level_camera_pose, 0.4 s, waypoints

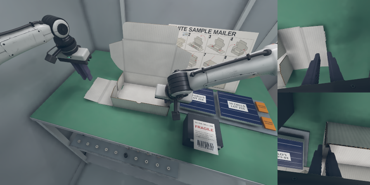R 142 474 376, 10 88 47, -97 -1 23, 9. L -258 415 480, 6 98 17, -97 2 23, 20. Base. Head 0 48. Camera 1372, 0 74 67, 100 0 0
R536619344510588547403499523009 L435604370506598517403502523020 B500500500 E500500

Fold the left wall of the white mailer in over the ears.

R536622344511588546403500523006 L434603371506598516403503522020
